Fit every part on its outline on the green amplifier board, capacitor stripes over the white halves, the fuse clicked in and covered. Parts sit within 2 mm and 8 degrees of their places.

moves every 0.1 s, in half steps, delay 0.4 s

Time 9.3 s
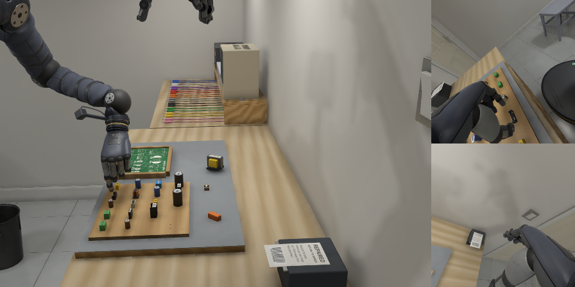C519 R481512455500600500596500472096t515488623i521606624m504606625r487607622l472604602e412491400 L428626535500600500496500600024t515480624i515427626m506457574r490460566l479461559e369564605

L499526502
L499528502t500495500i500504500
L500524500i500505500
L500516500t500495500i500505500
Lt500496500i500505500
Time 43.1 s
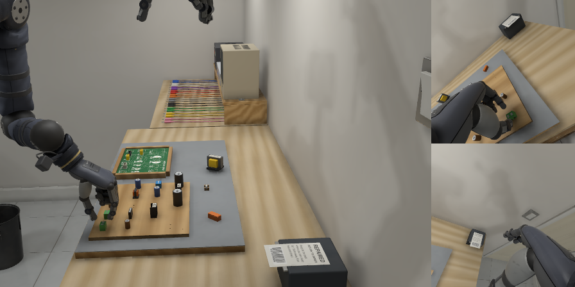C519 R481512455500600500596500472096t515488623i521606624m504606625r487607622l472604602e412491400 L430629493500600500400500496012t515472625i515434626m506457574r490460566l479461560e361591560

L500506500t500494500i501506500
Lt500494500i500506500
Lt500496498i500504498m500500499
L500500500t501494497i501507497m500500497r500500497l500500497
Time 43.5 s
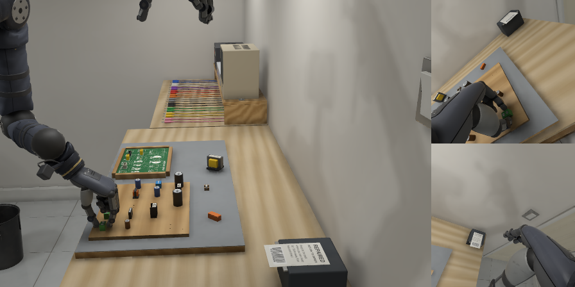C519 R481512455500600500596500472096t515488623i521606624m504606625r487607622l472604602e412491400 L430633493500600500400500496004t515467625i516440626m506457574r490460566l479461560e361591560

L500492500
L499480502i501506498m500500497r500500497
L499464510m500500497r500500497l501499498
L499454525
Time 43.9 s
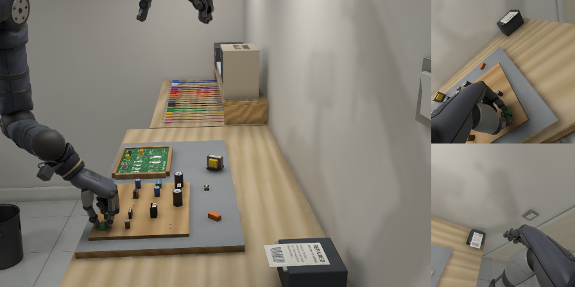C519 R481512455500600500596500472096t515488623i521606624m504606625r487607622l472604602e412491400 L430633493500600500400500496002t515466625i516441626m506456573r490459565l479461559e361591560

L499464556m500500497r500499498l500499498e499484552
L499480585e491472585
L498494604e484458602
L496498610m500500498r499499499l500500499e480448607
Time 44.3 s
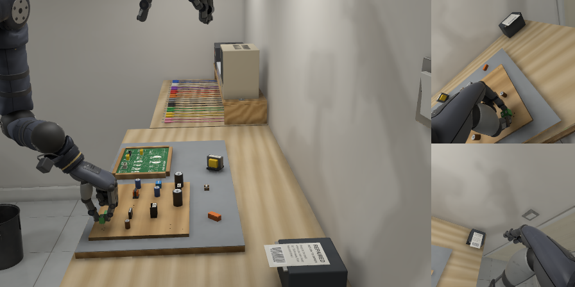C519 R481512455500600500596500472096t515488623i521606624m504606625r487607622l472604602e412491400 L430626496500600500400500496002t515466624i516442625m507456570r490459561l479460556e361591561

L495500611
L495500611
L496500610
L498500610
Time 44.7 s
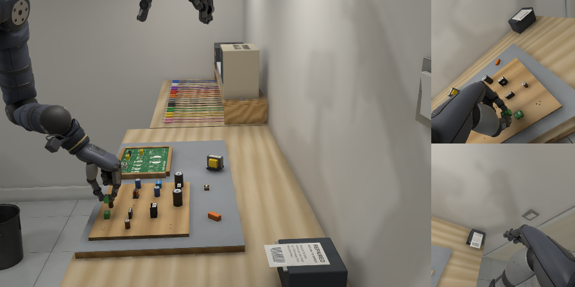C519 R481512455500600500596500472096t515488623i521606624m504606625r487607622l472604602e412491400 L430624517500600500400500496002t515466624i516442625m507456567r490458560l478459554e358582582

L498500610e491398585
L498500610
L498502610
L496506608
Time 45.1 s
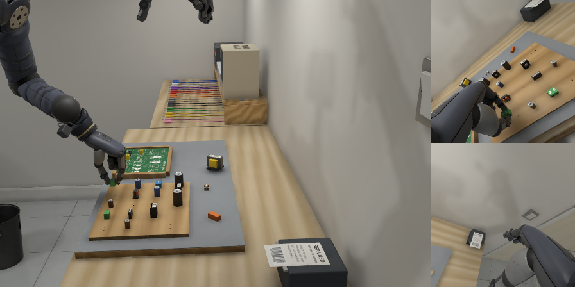C519 R481512455500600500596500472096t515488623i521606624m504606625r487607622l472604602e412491400 L429624541500600500400500496002t515465624i516442625m507456566r490458559l478459554e354564603

L496512595
L496518580e489452515
L498522556
L498522533
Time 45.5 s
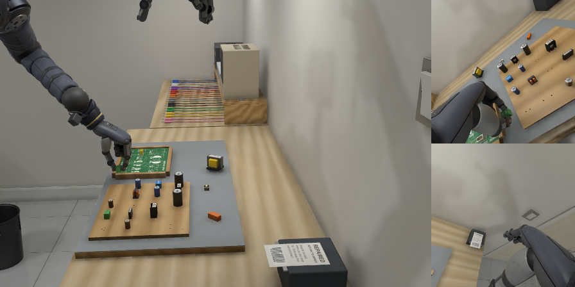C519 R481512455500600500596500472096t515488623i521606624m504606625r487607622l472604602e412491400 L428625564500600500400500496002t515465624i516442625m507456566r490458559l478459554e351543616

L500516515
L499508504
hold
L501500498
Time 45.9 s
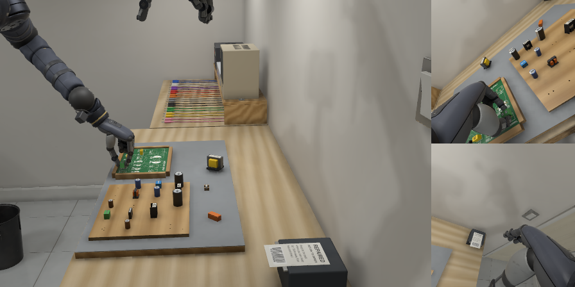C519 R481512455500600500596500472096t515488623i521606624m504606625r487607622l472604602e412491400 L428629577500600500400500496002t515465624i516442625m507456566r490458559l478459554e349536617

hold
hold
L498502499501500498500
L498504499499498496500
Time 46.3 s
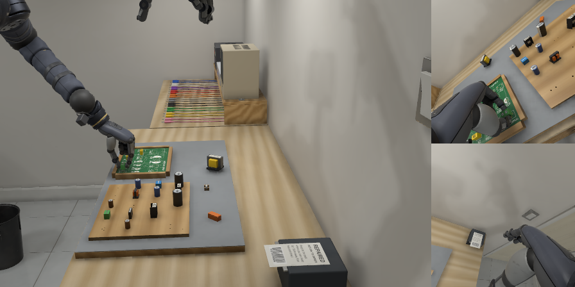C519 R481512455500600500596500472096t515488623i521606624m504606625r487607622l472604602e412491400 L428630577500600500400500496002t515465624i516442625m507456566r490458559l478459554e349537617

L498504499
L498506499500500500500
L500506500
L502506501
L500504500
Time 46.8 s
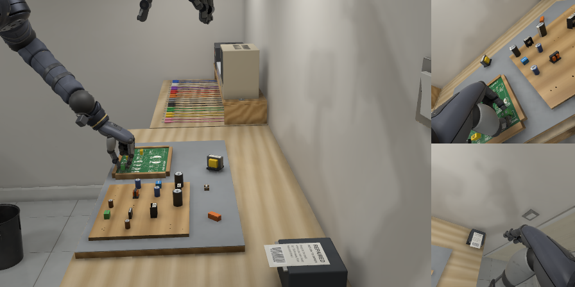C519 R481512455500600500596500472096t515488623i521606624m504606625r487607622l472604602e412491400 L427631577502600500400502495002t515465624i516442625m507456566r490458559l478459554e347539616

hold
hold
L500500500
Lt500496499i501504499
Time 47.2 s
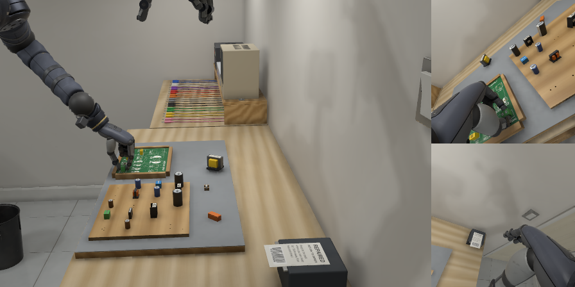C519 R481512455500600500596500472096t515488623i521606624m504606625r487607622l472604602e412491400 L428632577501600500400501496002t515466624i516442625m507456566r490458559l478459554e347540616

L500504500t500499500i500501500
L500506500t500501500i500499500
Lt500502500i499498500
Lt500503500i499497500
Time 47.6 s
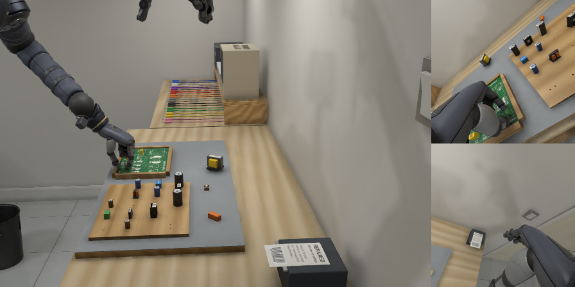C519 R481512455500600500596500472096t515488623i521606624m504606625r487607622l472604602e412491400 L427632577501600500400501496002t515466624i516442625m507456566r490458559l478459554e347540616

Lt500503500
Li500497500m500500502r500501502l500500501
L500496500
L499488498
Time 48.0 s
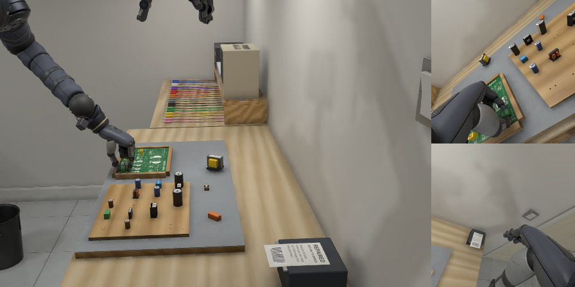C519 R481512455500600500596500472096t515488623i521606624m504606625r487607622l472604602e412491400 L427633577501600500400501496005t515468624i515439626m507456566r490458559l478459554e347540615

L499478489m500500501l500501501
L500472473t500503500i499498500m500501503r500500502l501501503
L503480442t500502500m500501504r500501503l501501503
L504490413i500498500r500501503e514554481
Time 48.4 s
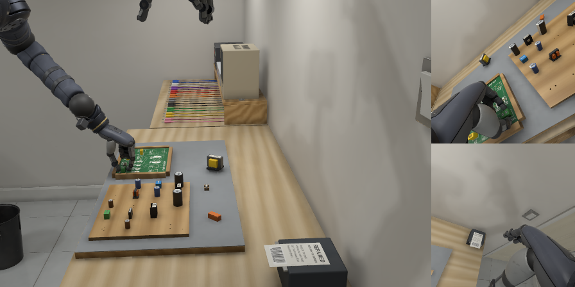C519 R481512455500600500596500472096t515488623i521606624m504606625r487607622l472604602e412491400 L428632577501600500400501495008t515469624i515437626m507456568r490459561l478459555e347540616

L505496395m500500502r500500502l500500502e520574470
L503498388m499500502r500500502
L503500388
L503500388m500499501l501500501
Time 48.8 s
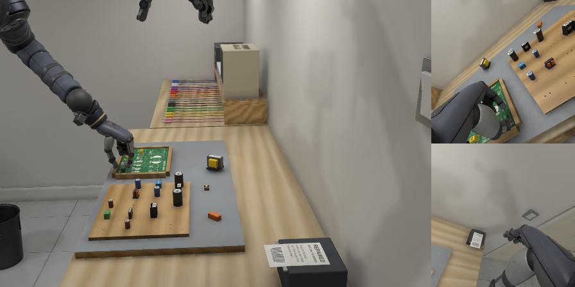C519 R481512455500600500596500472096t515488623i521606624m504606625r487607622l472604602e412491400 L428628569501600500400501495011t515472624i515435626m507457571r490460564l478461558e349545614

L504500386499502502500m500499501e520592422
L504498386e522586415
L502498390e519578410
L503500394e516566407
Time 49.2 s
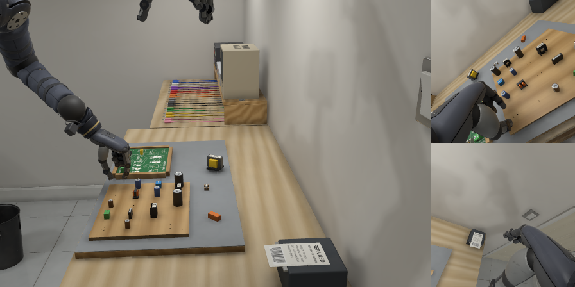C519 R481512455500600500596500472096t515488623i521606624m504606625r487607622l472604602e412490400 L429628545501600501400501495011t515472624i515434626m506457573r490460566l478461559e351565601

L502500411e514548419
L500500431
L500500458
L502500480
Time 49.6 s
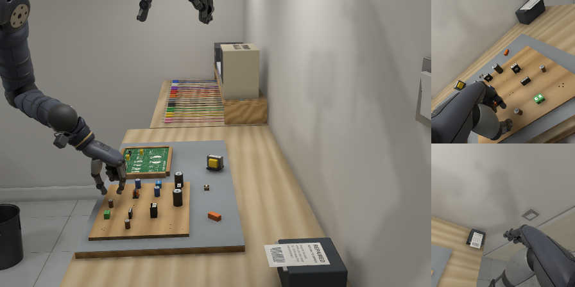C519 R481512455500600500596500472096t515488623i521606624m504606625r487607622l472604602e412491400 L429627521501600501400501496012t515472624i515434626m506456574r490460566l479461560e356582582

L500500494
hold
L500500500499500502500
L500500500
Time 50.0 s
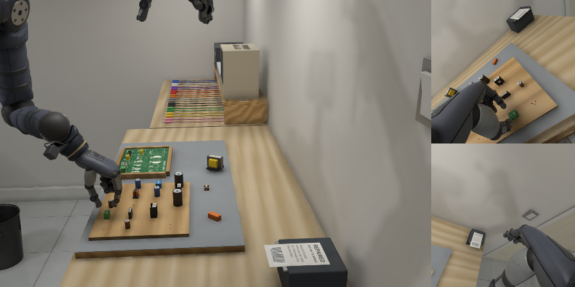C519 R481512455500600500596500472096t515488623i521606624m504606625r487607622l472604602e412491400 L430627508501600501400501496012t515472624i515434626m506456574r490460566l479461560e357587572

hold
hold
L499506502
L499514502
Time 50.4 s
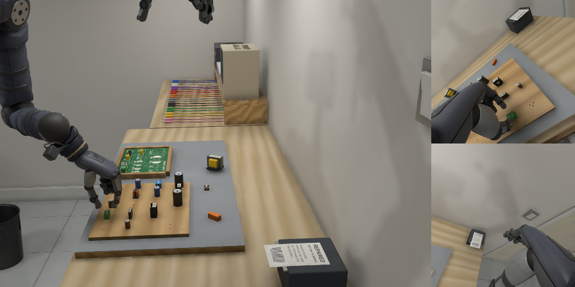C519 R481512455500600500596500472096t515488623i521606624m504606625r487607622l472604602e412491400 L430627507500600500400500496012t515472624i515434626m506456574r490460566l479461560e358587572

L500522500
L500526500t500496500i500505500
L500522500t500495500i500506500
L500514500i500507500
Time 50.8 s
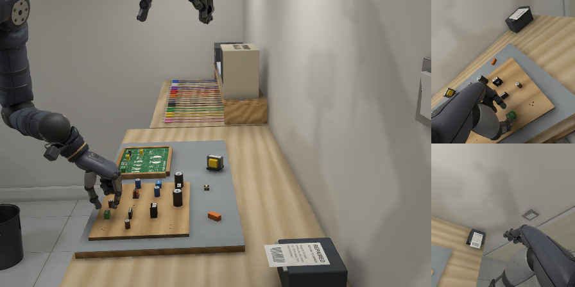C519 R481512455500600500596500472096t515488623i521606624m504606625r487607622l472604602e412491400 L430629507500600500400500496012t515472624i515434626m506456574r490460566l479461560e357587572

Lt500496500i500507500
Lt500496500i501507500
Lt500499500i500504499
Lt501494498i501507497m500500498r500500498l500500498
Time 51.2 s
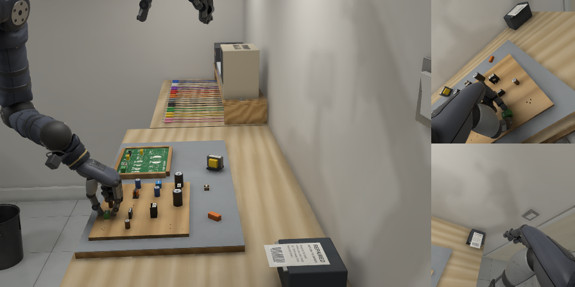C519 R481512455500600500596500472096t515488623i521606624m504606625r487607622l472604602e412491400 L430633507500600500400500496005t515468624i515440626m506456574r490460566l479461560e357587572

L498492499m500500497r500500497
L499480502t501491498i501508498m500500497r500500497l501500497
L499464510t500492498m500500497r500500497
L499454525m500500497r500500497l500500498e504490528
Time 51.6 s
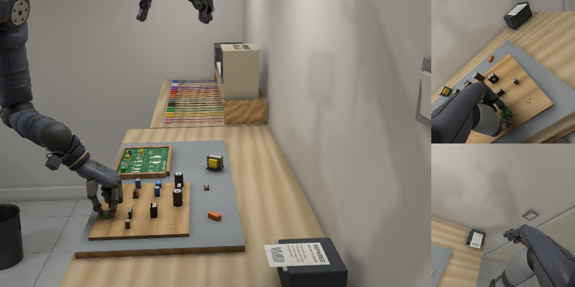C519 R481512455500600500596500472096t515488623i521606624m504606625r487607622l472604602e412491400 L430633507500600500400500496003t515467625i516443626m506456574r490460566l479461559e357587572

L498464556t501493498m500500497l500500498
L498482587
L497494606m500500498r500499498l500499498
L496498610
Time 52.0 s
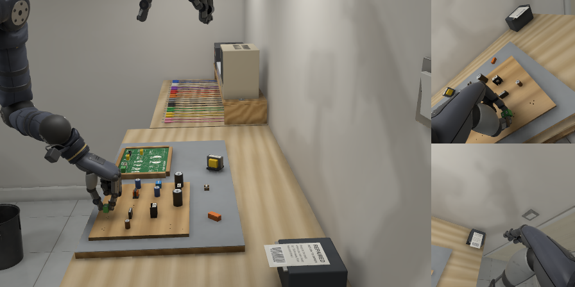C519 R481512455500600500596500472096t515488623i521606624m504606625r487607622l472604602e412491400 L430626510500600500400500496002t515466624i516443626m506456570r490460562l479461556e357586574

L498500610e489412599
L498500610e492402594
L498500610
L496500610
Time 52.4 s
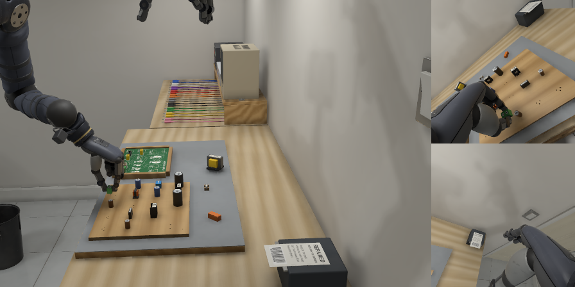C519 R481512455500600500596500472096t515488623i521606624m504606625r487607622l472604602e412491400 L429624531500600500400500496002t515466625i516443626m506456567r490459559l478460554e353573593

L496498610
L496498610
L496500610e470426522
L498502610e432470490
